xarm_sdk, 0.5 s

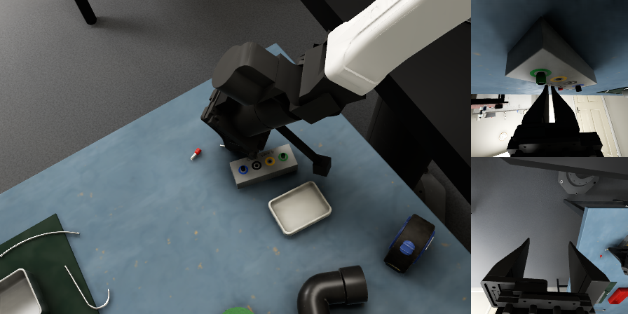R 302 -301 192, 5 1 -100, -1 100 1, 75. L 431 12 13, 48 -50 -72, 73 69 1, 6. Camera 527 365 635, -13 -47 -88, -89 43 -10
right.set_servo_cartesian([302.3, -301.4, 192.0, 179.3, 3.0, -179.7])
right.set_gripper_position(850)
left.set_servo_cartesian([431.2, 12.5, 13.2, 179.2, 43.8, 132.9])
left.set_gripper_position(64)

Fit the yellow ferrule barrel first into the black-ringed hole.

right.set_servo_cartesian([302.4, -301.5, 192.1, 179.3, 3.0, -179.7])
left.set_servo_cartesian([430.6, 23.9, 28.8, 180.1, 40.3, 119.8])
left.set_gripper_position(0)
